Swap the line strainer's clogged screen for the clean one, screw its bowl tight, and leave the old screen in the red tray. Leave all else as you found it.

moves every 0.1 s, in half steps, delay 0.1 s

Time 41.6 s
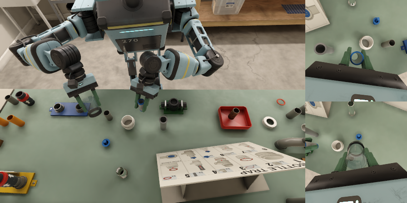C558 R433641334519588456416492447048e356614392 L480657340475585453412500547029e560640392

B476532530
B478530528
B481526525
B484521521
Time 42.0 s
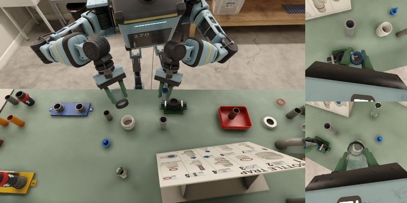C558 R460641344523588458421492439048e378614394 L506657354480585451408500538029e581640413

B488515515
B493509509
hold
hold
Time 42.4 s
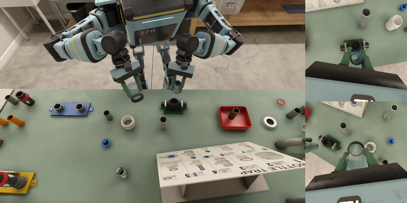C558 R474641350525588459424492435048e389614396 L519657363482585450406500534029e591640425

hold
hold
hold
hold
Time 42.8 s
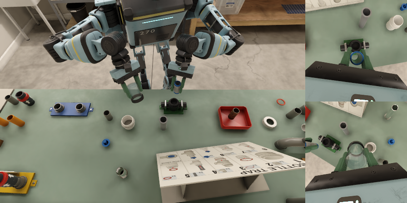C558 R473641349525588459424492435048e389614395 L519657362482585450406500534029e591640425

hold
L489506472
L481514447
L480522451
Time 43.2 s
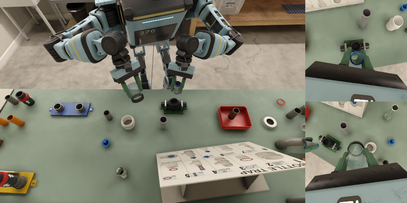C558 R474641349525588459424492435048e389614395 L518657360482585450406500534029e589640424

L486530468
L495530485
L500526496
L500524500
